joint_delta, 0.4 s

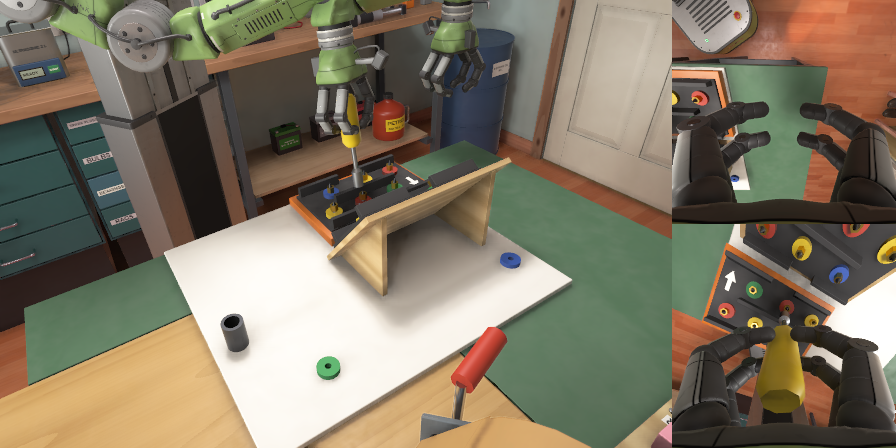R joints -32 -40 86 62 125 129 -106, 406 -34 172, 15 -8 -99, -2 -100 7, 14, tips 19 -16 130, 18 14 131, -18 15 130, -18 -16 131. L joints 6 -13 73 46 131 134 4, 507 242 157, 0 0 -100, 51 86 0, 30, tips 18 23 131, 18 -23 131, -18 -22 130, -18 23 131. Torso joints 835. Base. Camera 778 -715 529, -43 69 -59, 88 48 -7

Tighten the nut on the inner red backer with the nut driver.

R516514483494516479491486t500506497i501489494m501488493r501513493 L500499500500500500500501t500500500i500500501m500499501r500500501 B500500500
